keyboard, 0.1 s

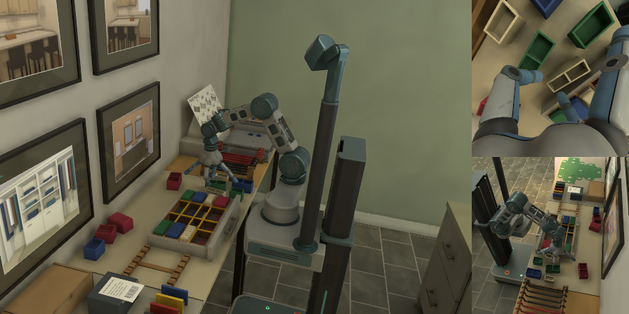R -60 878 1667, 4 100 2, -26 3 -96, 44, tips 0 -32 156, 124 0 138, 0 31 157, -124 0 138. Base. Camera 1749, 3 41 91, 100 -7 0

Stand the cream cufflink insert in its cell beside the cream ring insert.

> d9 w22 x10 thumb 0 6 -2 index -3 0 4 middle 0 -9 -4 ring 4 0 3
